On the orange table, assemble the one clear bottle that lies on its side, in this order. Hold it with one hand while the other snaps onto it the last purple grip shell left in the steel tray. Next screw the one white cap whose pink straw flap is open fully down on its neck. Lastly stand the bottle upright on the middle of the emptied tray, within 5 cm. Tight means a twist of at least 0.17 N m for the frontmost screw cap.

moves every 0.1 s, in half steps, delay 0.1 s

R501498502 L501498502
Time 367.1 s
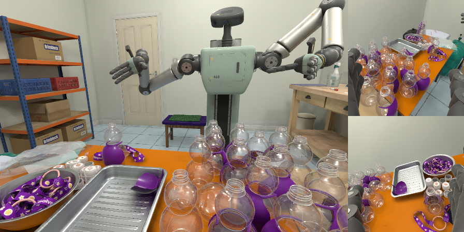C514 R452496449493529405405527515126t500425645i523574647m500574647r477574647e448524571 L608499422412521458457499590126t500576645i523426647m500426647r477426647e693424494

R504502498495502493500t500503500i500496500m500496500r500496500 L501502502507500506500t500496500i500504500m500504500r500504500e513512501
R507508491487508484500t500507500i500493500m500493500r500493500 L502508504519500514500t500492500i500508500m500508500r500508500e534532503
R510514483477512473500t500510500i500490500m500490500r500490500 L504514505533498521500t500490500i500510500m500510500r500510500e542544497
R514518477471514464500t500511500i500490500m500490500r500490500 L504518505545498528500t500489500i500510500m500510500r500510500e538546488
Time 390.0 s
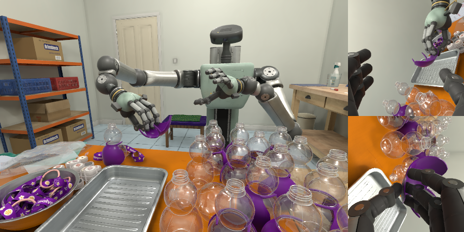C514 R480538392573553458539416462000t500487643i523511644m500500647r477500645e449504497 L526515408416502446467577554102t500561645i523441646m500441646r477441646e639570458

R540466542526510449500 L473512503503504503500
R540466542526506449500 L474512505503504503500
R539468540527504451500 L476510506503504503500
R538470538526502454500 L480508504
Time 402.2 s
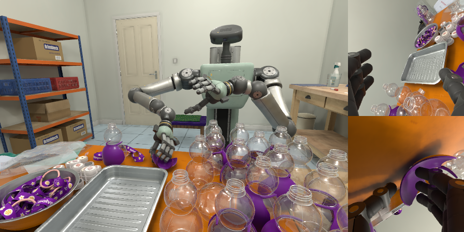C514 R482580415485555418574451454025t500478645i523521646m500521647r477522646e438531533 L515523406415517449481579558102t500561646i523442647m500441647r477442647e630565454

Rt500505500i500496500m500494499r500496500
Ri500496500m500495500r500496500
Rt500505500i500496500m500496500r500496500
Rt500505500i500496500m500496500r500496500
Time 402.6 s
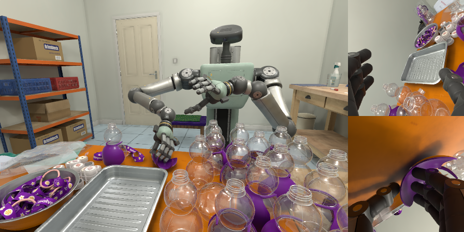C514 R482580415485555418574451454015t500482645i523517646m500515646r477518646e438531533 L515523406416517449481579558102t500561646i523442647m500441647r477442647e630565454

Ri500496500m500495500r500496500
Rt500505500i500495500r500496500
Rt500499500i500501500m500495500r500496500
Rt500499500i500501500m500495500r500496500
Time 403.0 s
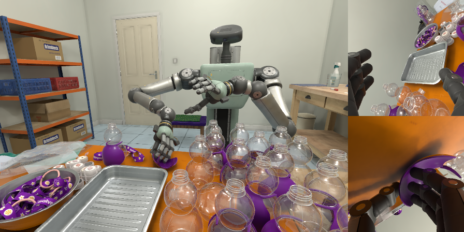C514 R482580415485555418574451454006t500486645i523515647m500510647r477513646e438531533 L516523406416517449481579558102t500561646i523442647m500441647r477442647e630565454

Rm500495500r500495500
Rr500495500
Rr500495500
Rt500505498i500497499m500498499r500499499
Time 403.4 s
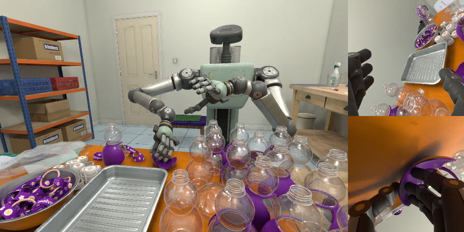C514 R482580415485555418574451454003t500484645i523516647m500505647r477509647e438531533 L515523406416517449481579558102t500561646i523442647m500441647r477442647e630565454

Rt500513494i500492497m500495497r500496497
Rt500520490i500488495m500491495r500492495
Rt500517492i500489496m500492496
Rt500513494i500491497m500493497r500493497
